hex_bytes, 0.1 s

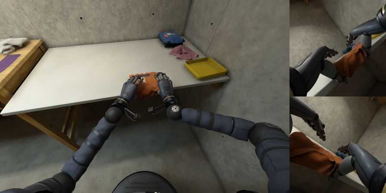R 75 450 489, -17 57 80, -12 -82 56, 95, tips 15 -8 124, 21 102 126, 4 102 125, -12 102 121, -28 98 106. L -33 452 459, 33 58 75, -23 82 -53, 96, tips 15 9 124, 21 -101 126, 4 -103 126, -13 -103 122, -28 -102 104. Base. Head 0 49. Camera 478, 0 75 66, 100 0 0

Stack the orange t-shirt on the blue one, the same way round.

7FE8067FD8008008000268008008008008008008008008008008008008008008008007EB7F5800800800000800800800800800800800800800800800800800800800800800800800800
